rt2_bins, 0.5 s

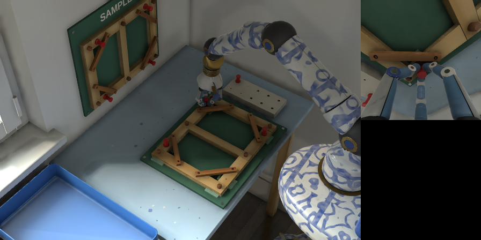R 624 -124 34, 7 3 -100, 95 31 7, 6, tips 0 -10 146, 10 6 145, -10 6 147. Base. Camera -96 1017 1352, 41 -56 -72, -81 -59 0

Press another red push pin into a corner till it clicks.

0 128 129 136 128 128 128 222 128 128 128 128 128 128 128 128 128 128 128 128
